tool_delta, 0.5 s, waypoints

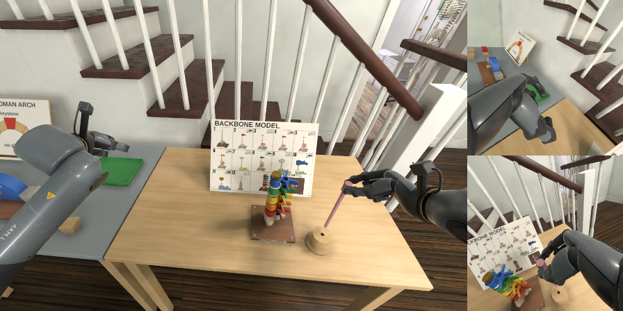R 289 374 335, -63 64 43, 64 12 76, 4, tips 15 32 123, 25 60 125, 6 45 63, -14 42 56. L -326 339 465, 43 64 64, 88 -11 -47, 26, tips 17 -17 108, 27 -76 110, 6 -44 75, -13 -41 66. Base. Head 3 39. Camera 1423, 0 63 77, 100 0 0

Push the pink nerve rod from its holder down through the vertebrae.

R682456473511499490497t504513496i499487495m500500500r500499500 L500500500500500500501t500500500i500500500m500500500r500500500 B500500500
